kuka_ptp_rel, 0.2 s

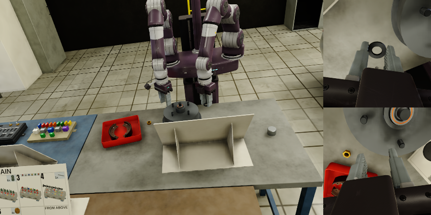R joints 6 5 38 117 2 19 -141, 332 -215 1034, 1 1 -100, 73 69 1, 40. L joints -31 21 30 100 -2 30 -11, 374 3 1031, 1 2 -100, -70 -72 -1, 30. Torso joints 828. Base. Camera 1499 -62 1773, -83 -13 -55, -6 99 -15

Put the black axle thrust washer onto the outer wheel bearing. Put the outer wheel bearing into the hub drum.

R: PTP_REL {A1 8.83, A2 3.79, A3 2.29, A4 -1.95, A5 -0.65, A6 -4.11, A7 -6.97}
L: PTP_REL {A1 -6.78, A2 1.41, A3 -1.60, A4 -2.65, A5 0.03, A6 2.84, A7 6.74}
L: GRIP(20.1)
